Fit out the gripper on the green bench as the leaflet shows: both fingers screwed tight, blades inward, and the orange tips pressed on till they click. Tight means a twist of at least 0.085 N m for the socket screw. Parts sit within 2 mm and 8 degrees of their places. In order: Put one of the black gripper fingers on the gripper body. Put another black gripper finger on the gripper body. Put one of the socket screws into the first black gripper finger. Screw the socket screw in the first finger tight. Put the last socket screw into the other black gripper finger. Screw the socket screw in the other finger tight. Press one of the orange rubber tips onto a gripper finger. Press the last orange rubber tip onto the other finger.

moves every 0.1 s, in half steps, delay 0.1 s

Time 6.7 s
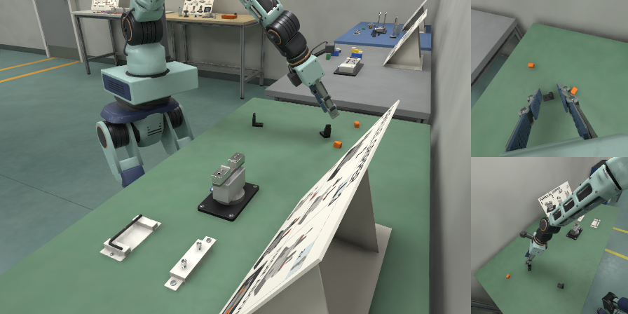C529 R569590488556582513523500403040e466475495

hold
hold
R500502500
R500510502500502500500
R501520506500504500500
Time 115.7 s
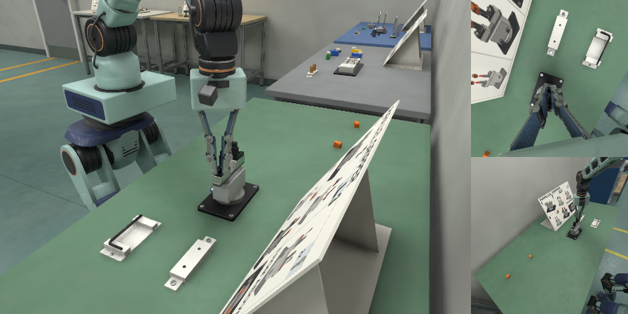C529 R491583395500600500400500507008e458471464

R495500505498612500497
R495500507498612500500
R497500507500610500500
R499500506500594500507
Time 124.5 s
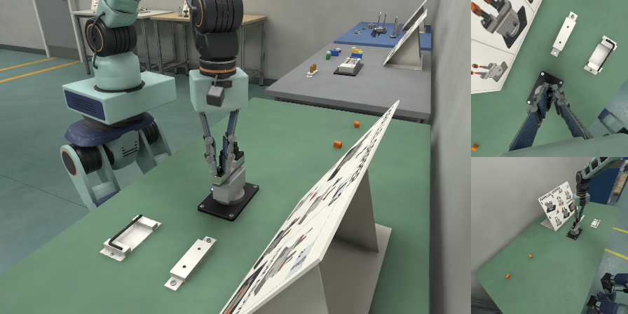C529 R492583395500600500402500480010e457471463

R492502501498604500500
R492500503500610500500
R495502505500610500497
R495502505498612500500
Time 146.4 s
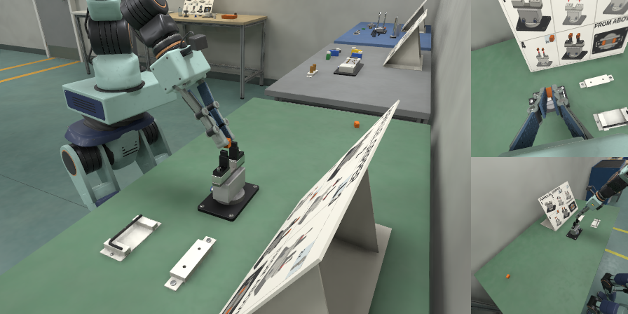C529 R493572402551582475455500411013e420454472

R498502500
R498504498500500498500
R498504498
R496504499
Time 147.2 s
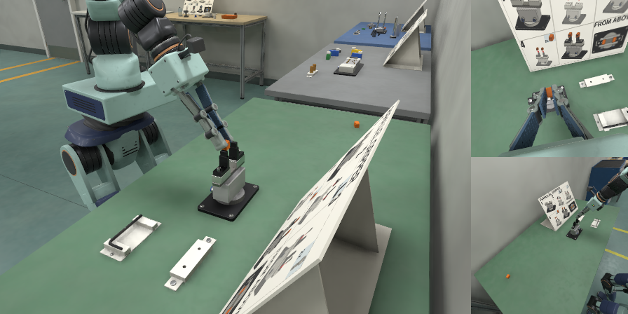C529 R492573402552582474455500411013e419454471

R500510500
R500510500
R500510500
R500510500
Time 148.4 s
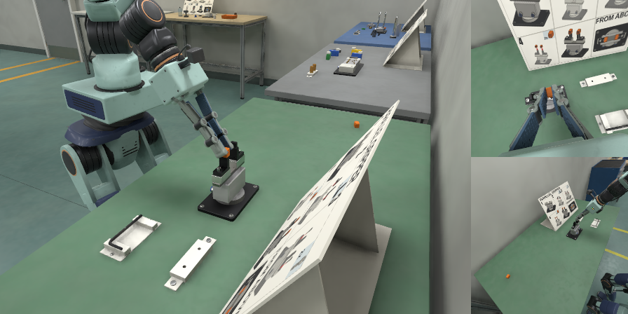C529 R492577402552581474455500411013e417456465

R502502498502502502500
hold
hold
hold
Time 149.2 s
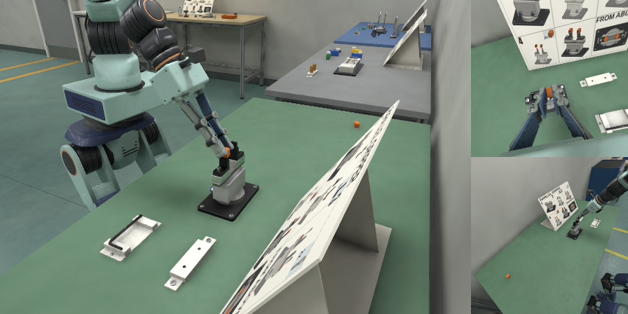C529 R492577402551582475455500411013e419455467

hold
hold
hold
hold
R500500500500500500500
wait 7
R500500500500500500513
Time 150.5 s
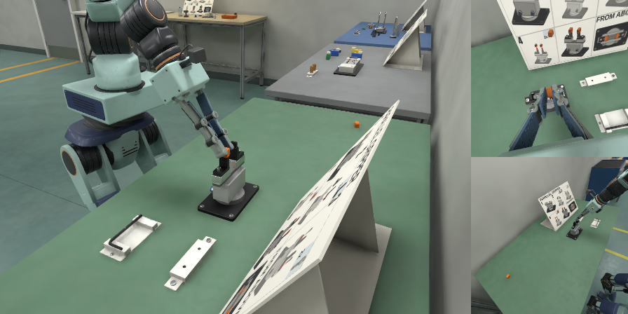C529 R492577402551582475455500411013e419455467

hold
hold
hold
R498498500
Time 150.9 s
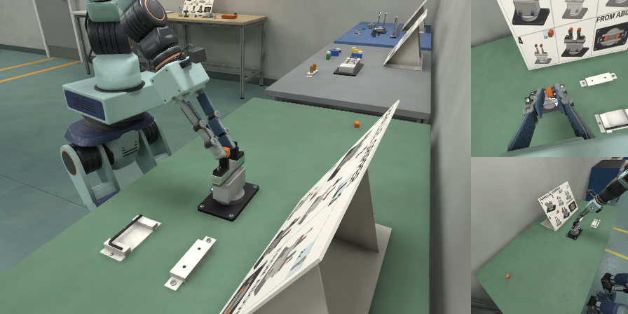C529 R492577402551582475455500411026e419455467

R494484503500502500500
R493472507500502502500
R500462520500500502500
R514460534500496502517
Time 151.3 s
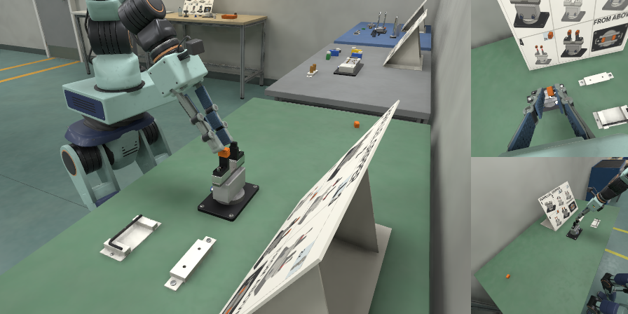C529 R491572404550582474455500411026e419453474

R540468556500494502500
R566480576500492502500
R582490587500492502500
R589496590500492500500
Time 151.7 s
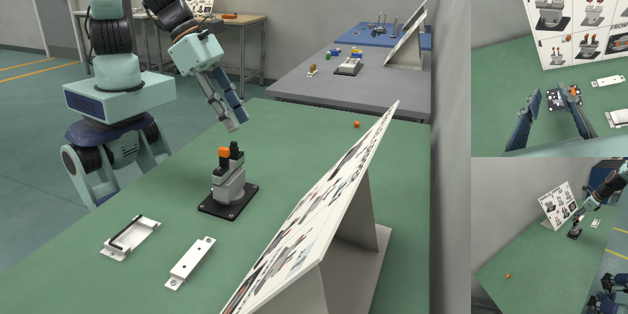C529 R504566419551583477459499409043e422451483

R593500589500490500500
R593504589502490502500
R595508591502492502500
R595510589500492500500
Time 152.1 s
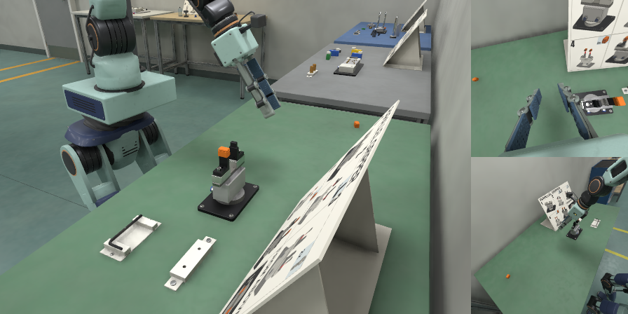C529 R524567439551584481466499406043e430452486

R595512591500492500500
R593514589502492500500
R593516589502492500500
R595520589500492500500
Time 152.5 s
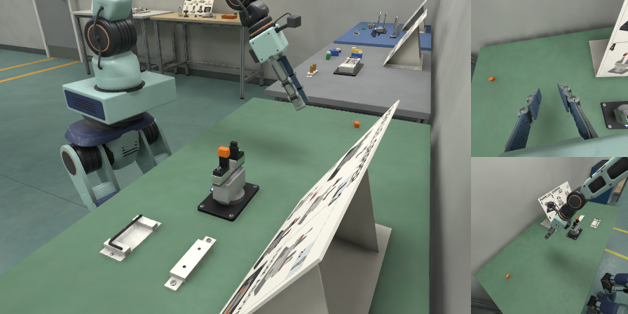C529 R545570458551584485471500404043e444455491

R597522589500492498500
R592522587500492498500
R592524587500490498500
R594528587500490500500
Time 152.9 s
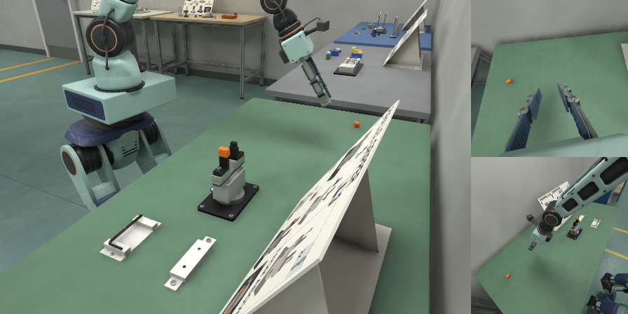C529 R565575478552584488478499403043e460463499

R594532585502492500500
R592536583502492498500
R589540582502492498500
R584546577500492498500
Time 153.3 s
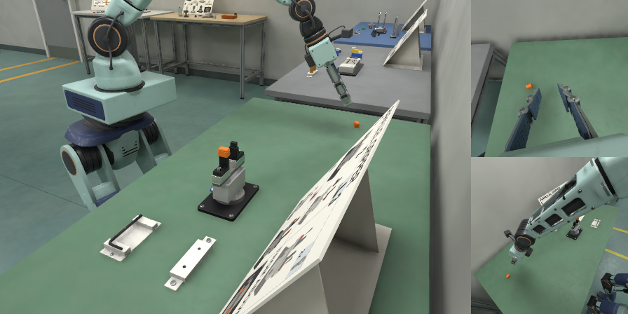C529 R586583496552585491483500401043e476476507

R574554566500492498500
R558554553502492498500
R533544529
R514530510
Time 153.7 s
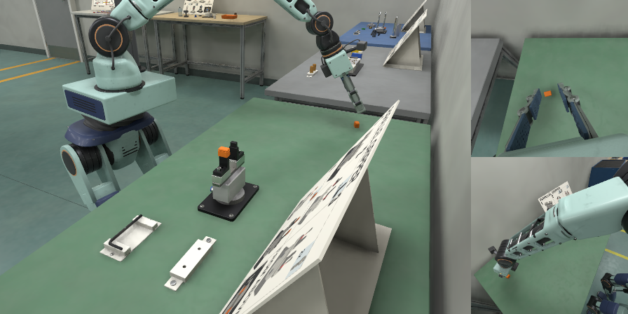C529 R598595508553585494488500401043e486490512

R502516502
R500504500500498498500
hold
hold
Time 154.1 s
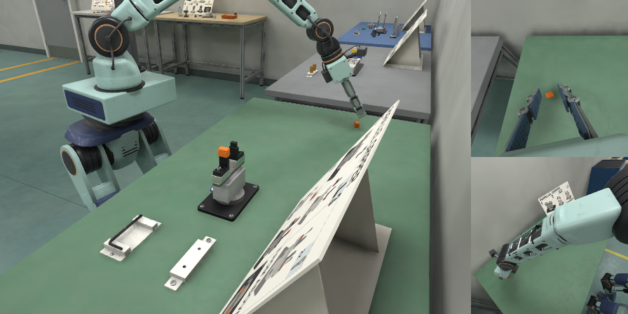C529 R599596508554584494489500401043e487491512

R503512504
R503526508
R501542508502502498500
R501546506
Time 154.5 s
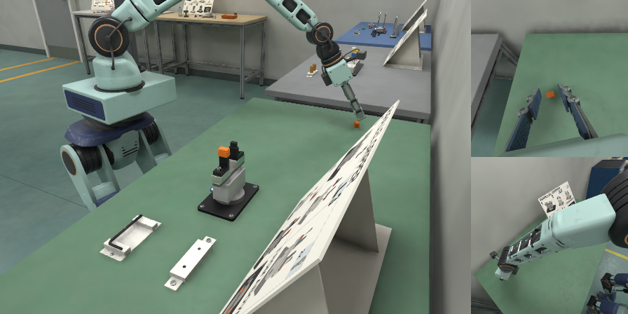C529 R599602510554584494488501401043e488494513

R500540502500500500500
R500528500
R500514498
hold
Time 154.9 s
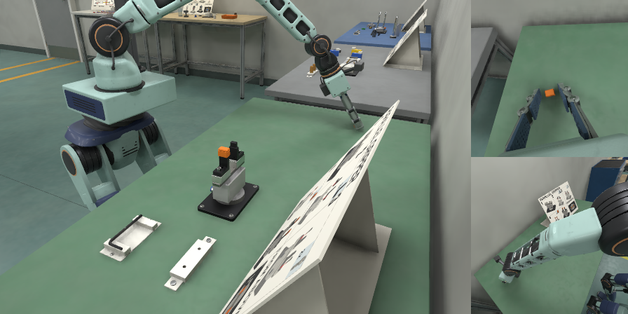C529 R599608510554584494489501401043e490497514

hold
R500504500500500500490
R500504500500500500490
R500504500500500500490
R500504500500500502463
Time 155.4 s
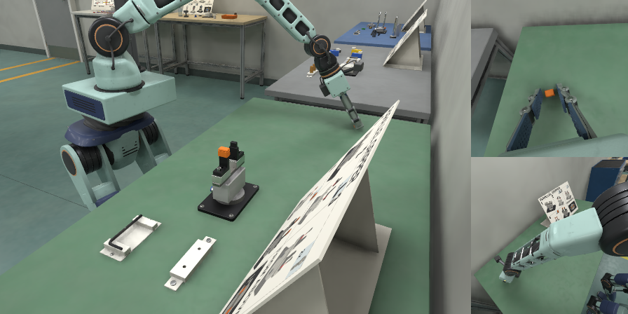C529 R599608510555584494489501401033e490497514

hold
R500504500
R500502500500500500500
hold
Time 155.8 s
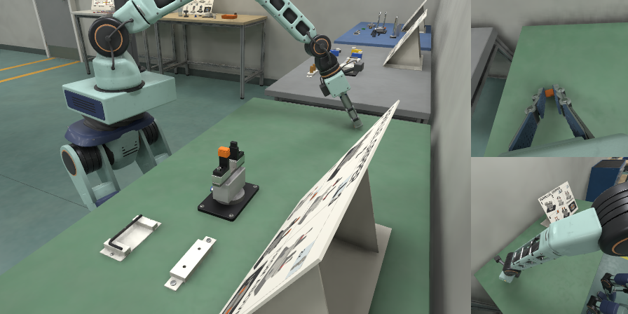C529 R599608510554584494489501401020e490497514

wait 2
R500490500
R498478498
R483466487502504500500
R464462470502506502500
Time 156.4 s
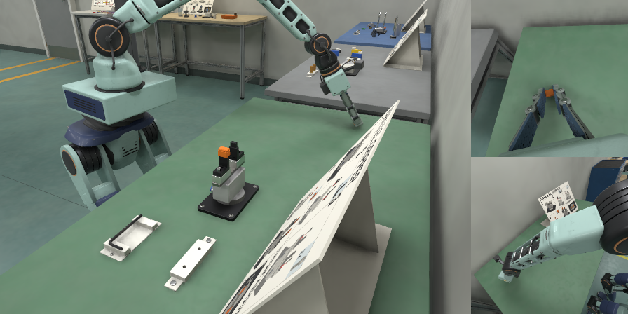C529 R599605509554584494488501401020e488494513

R442458449503510504500
R426458436505512505500
R414460426507514505500
R409462422507514505500
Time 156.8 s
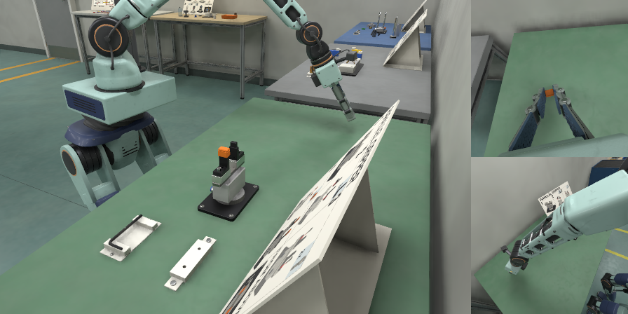C529 R585596498552585493480504402020e479479506

R409464420507514505500
R409466419507516505500
R408466417507518505500
R409466419509518505500
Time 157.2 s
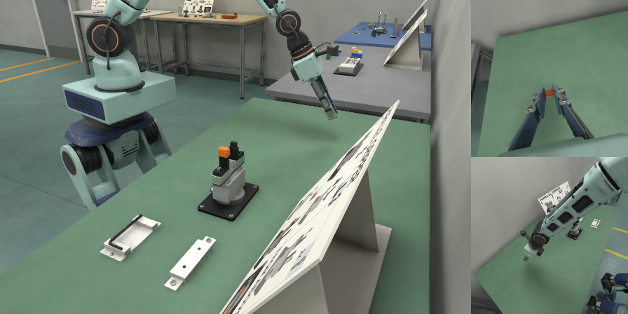C529 R565588480550586491469508405020e465466496

R408466417509520505500
R408466417511522502500
R413468418511522502500
R412466414511526502500
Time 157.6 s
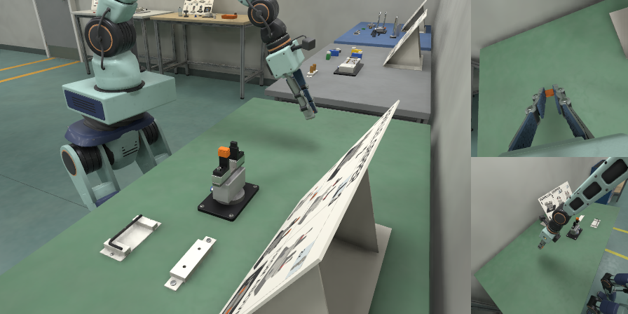C529 R545580462547588490455514412020e449458487

R412466414511530502500
R412466416511534502500
R412466412511540502500
R416466413509546505500
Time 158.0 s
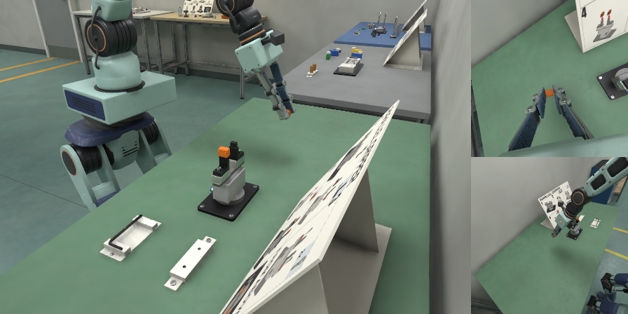C529 R526573444544589486435520427020e435453486

R420468413508556509500
R422470414504566513500
R434476424499570518500
R448482436494572523500
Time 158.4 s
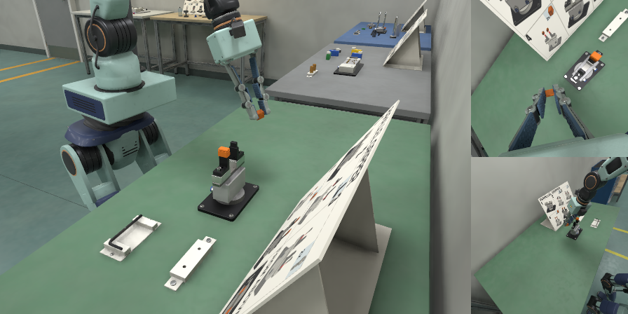C529 R508566425529592475409519462020e432452489

R465490449486570525500
R472494458480570524500e578524519
R480502467475568521500
R490510475474562517500
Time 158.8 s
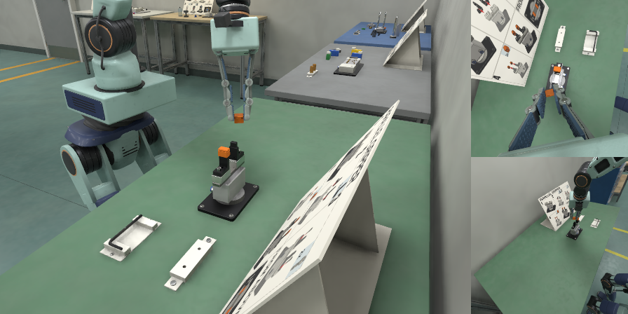C529 R500564416497592460401502512020e447456492

R495518483475550510500
R499524492481534505500
R498526498490518502500
R502526500
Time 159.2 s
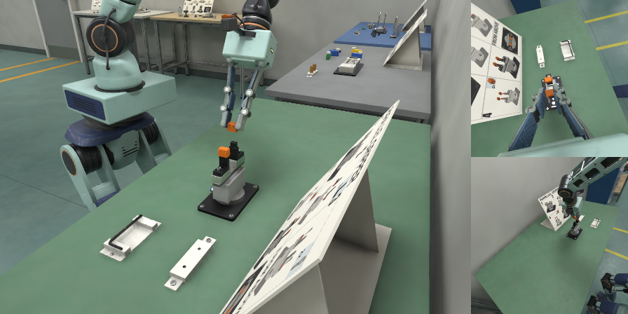C529 R499569413475584452410499544020e460463495

R500516500
hold
R500500500
hold
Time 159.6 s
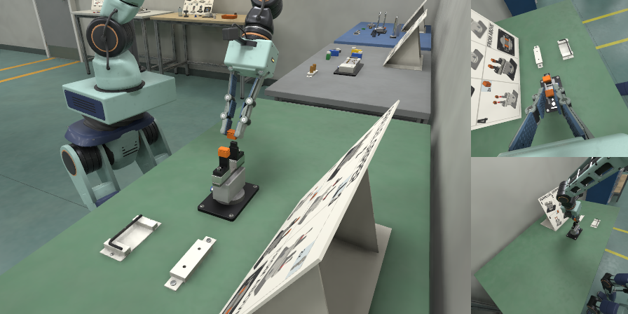C529 R499572413475584452411500545020e461464495

hold
hold
hold
R502504502498500500500
R505506505
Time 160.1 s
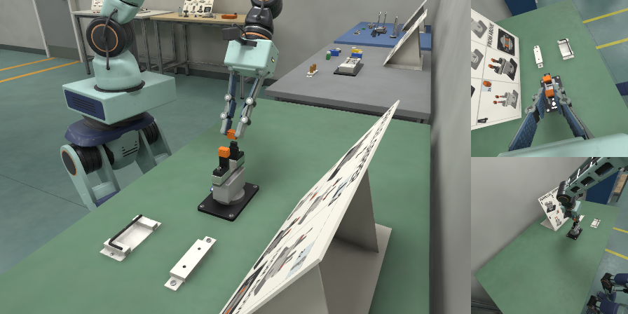C529 R499572413475584452411500545020e462464495

R505506505
R503504504
hold
R500502502
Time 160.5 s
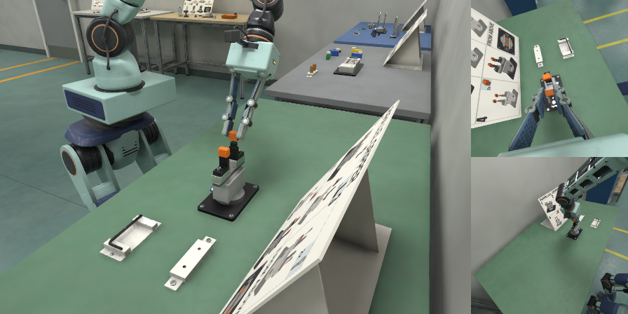C529 R500573414475584451411500545020e462465495

R502506500
R502510500
R500512500
R498510500
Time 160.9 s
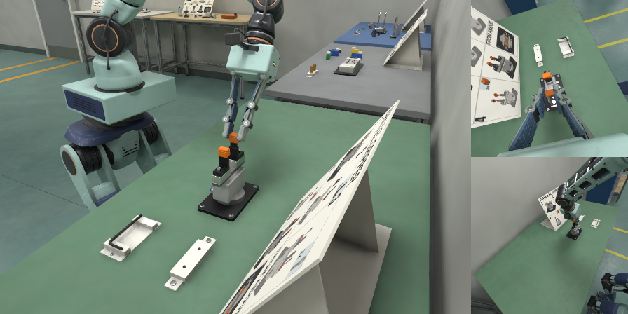C529 R500574414475584451411500545020e463465495

R498514500
R500518500
R500524500
R498528500502500500500
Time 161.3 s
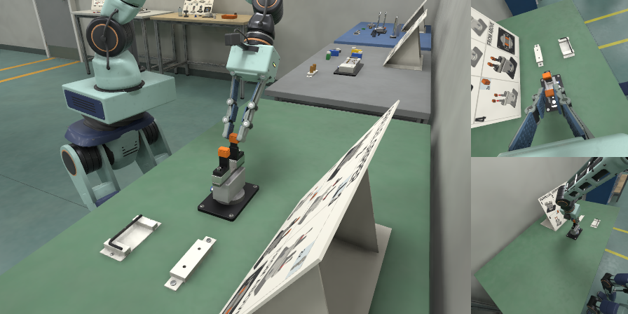C529 R500574414475583450411500545020e464466496

R502502498500500500500
R500502498504500499500
hold
hold
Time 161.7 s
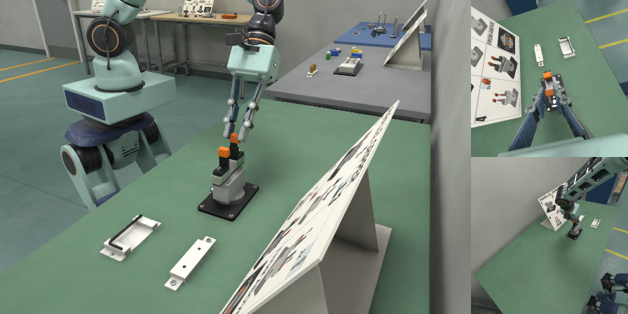C529 R500574413476584451411501545020e463465496

hold
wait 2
R496502501
R496498501
R496496501
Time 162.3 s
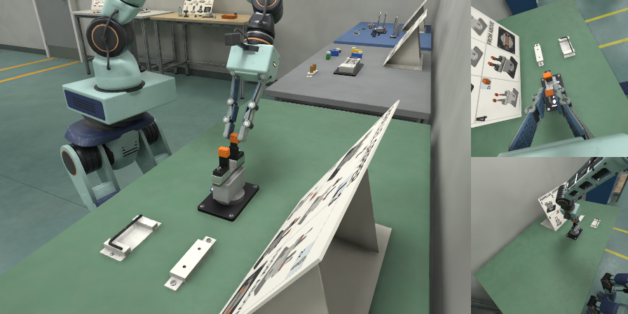C529 R500574414476584451411500545020e463465496

R498494500
R498496500500502502500
R496498501
hold
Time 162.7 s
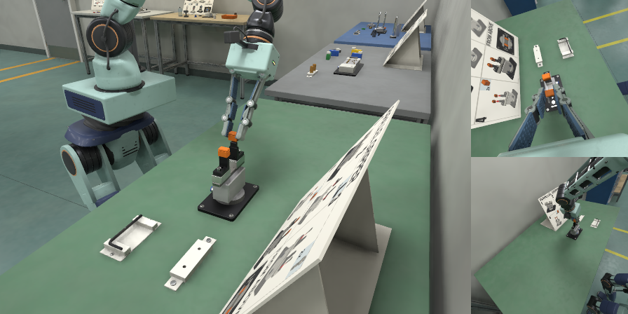C529 R499573414474584451411499546020e463465496

hold
R500504500
R500508500
R500512500
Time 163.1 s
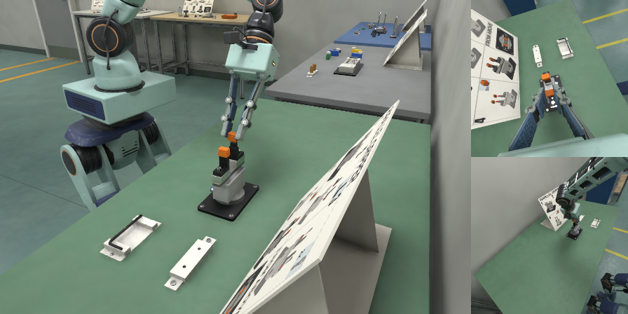C529 R499574414474584451411499546020e463465496

R500512500
R500516500502500500500
R500520500
R500524502
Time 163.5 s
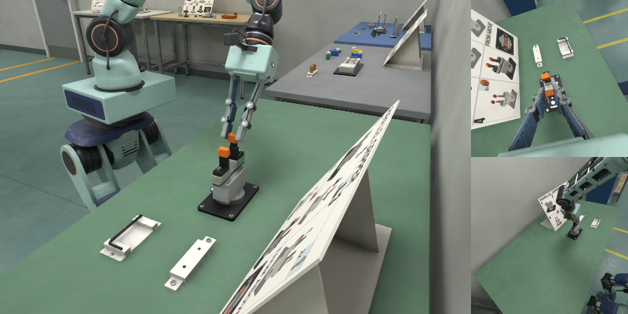C529 R499575413475583451411500546020e464465496

R498526502
R499516504
R499516504
R499520504
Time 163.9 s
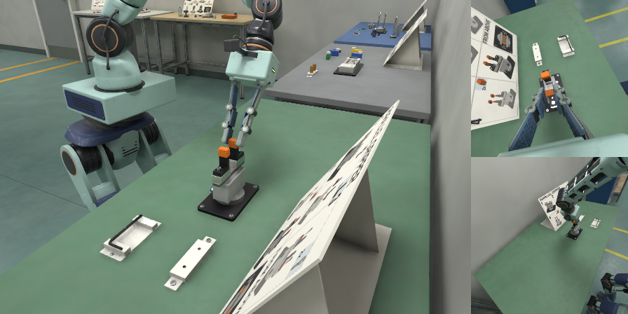C529 R499577413475584451411500546020e465467495

R499526504
R499530504
R502502498500500500500
hold
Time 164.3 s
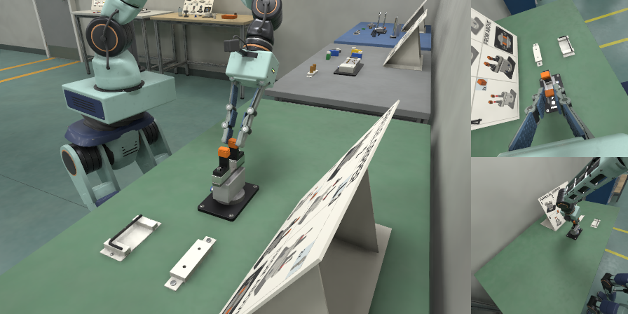C529 R499577413475583450411501546020e465467496

hold
hold
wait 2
R502500500502500500500
R502498500504500499500
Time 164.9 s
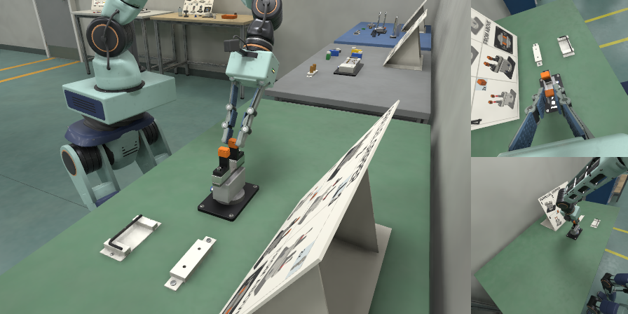C529 R499577413475583451411500546020e465467496

hold
hold
hold
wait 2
R502498500502498500512
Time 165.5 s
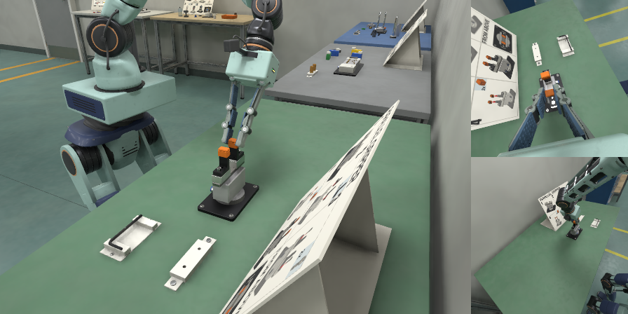C529 R499577413475584452411500546020e465466495

hold
hold
hold
R500494502
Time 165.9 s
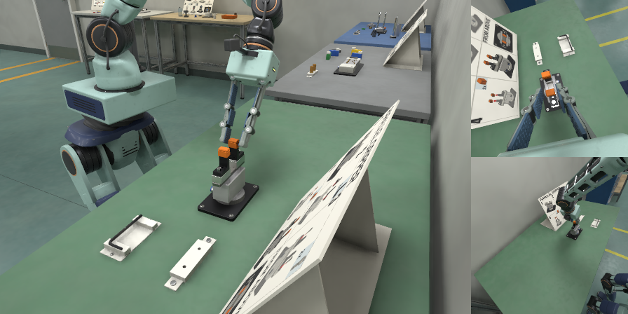C529 R500577413475584452411500545033e464466495

R503484504
R504468510
R507448515501500496500
R508430513506498487517
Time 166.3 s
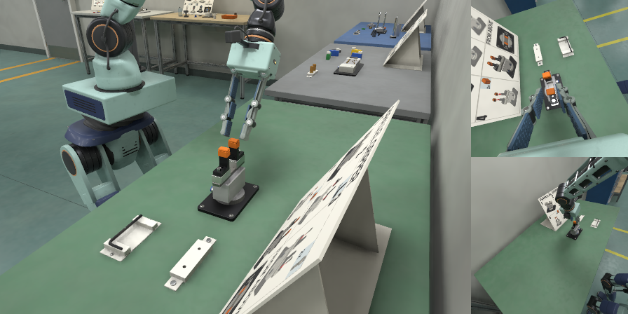C529 R501570415477585452411501545033e460463496

R503422506512496476500
R497430496517494467500
R496446489520492462500
R496466487517494467500
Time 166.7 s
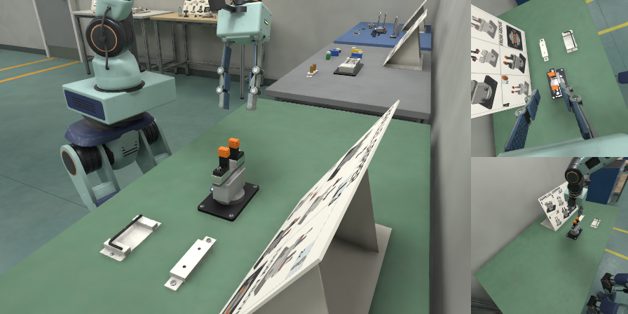C529 R501555415500592462411517542050e440454493

R496482489512496478500
R499494496506498489500
R502498498
R500500500500500498500
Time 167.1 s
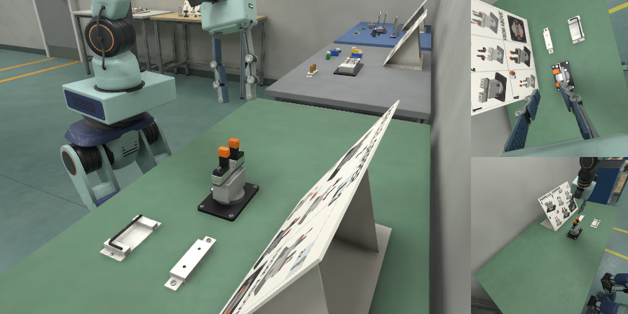C529 R500552413511594467412525542050e434452492

hold
hold
hold
hold
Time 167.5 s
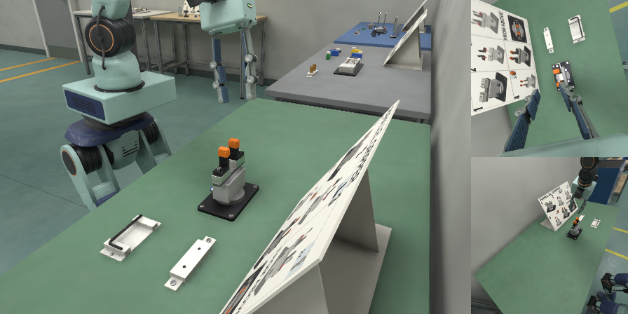C529 R500552413511594467413525542050e434452492

hold
hold
hold
hold
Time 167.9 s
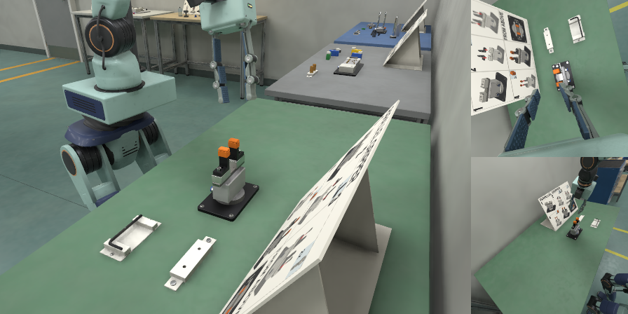C529 R500552413511594467413525542050e434452492

hold
hold
hold
hold
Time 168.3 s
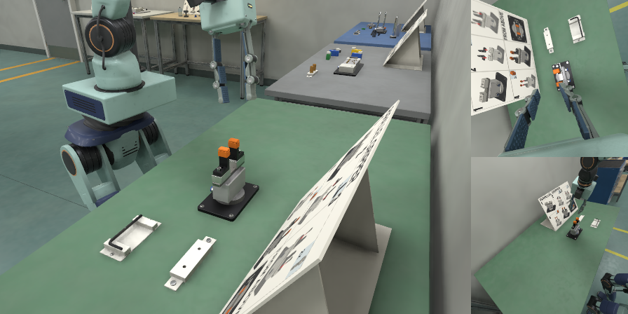C529 R500552413511594467413525542050e434452492

done
